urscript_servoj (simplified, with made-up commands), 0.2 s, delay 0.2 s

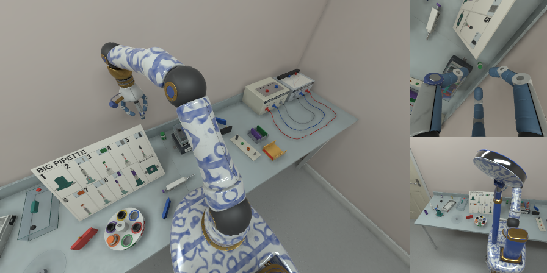R joints 7 38 30 66 -19 80 16, 603 93 1113, 0 0 -100, 100 8 0, 45, tips 0 -30 146, 26 15 146, -27 15 147. Torso joints 579. Base. Camera 5 112 1597, 53 -32 -78, -52 -86 0
servoj([0.1250, 0.6676, 0.5279, 1.1501, -0.3242, 1.3994, 0.2797])
rq_move(175)
set_thumb([0.000, -0.030, 0.146])
set_index([0.026, 0.015, 0.146])
set_middle([-0.027, 0.015, 0.147])
set_torso([0.579])
set_base([0.000, 0.000, 0.0000])

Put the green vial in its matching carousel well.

servoj([0.1424, 0.8700, 0.4567, 1.0002, -0.3645, 1.3331, 0.2379])
rq_move(174)
set_middle([-0.027, 0.016, 0.147])
set_base([0.000, 0.000, 0.0001])
